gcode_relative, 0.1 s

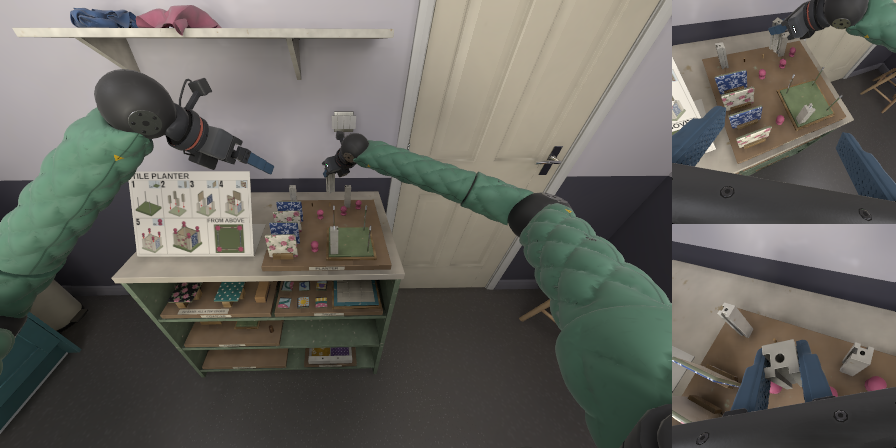R 985 -157 220, 68 27 -68, 38 -93 1, 26. L 676 76 411, 53 -53 -66, -69 -72 2, 110. Base. Camera 150 -17 622, 78 -15 -61, -19 -98 0

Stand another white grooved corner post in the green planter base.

T1 G91 G1 X-8.4 Y1.1 Z6.4 A0.2 B-0.2 C3.9 S0.6
